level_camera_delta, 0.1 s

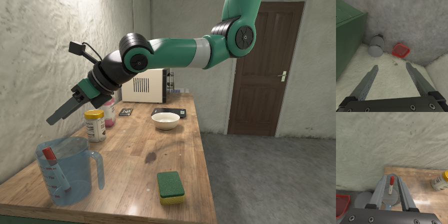R -259 144 393, -79 60 7, 10 1 99, 31. L 183 297 11, -42 88 -23, 47 0 -88, 80. Base. Camera 370, 0 31 95, 100 -1 0

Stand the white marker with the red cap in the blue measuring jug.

R526441500502500522540 L500500500
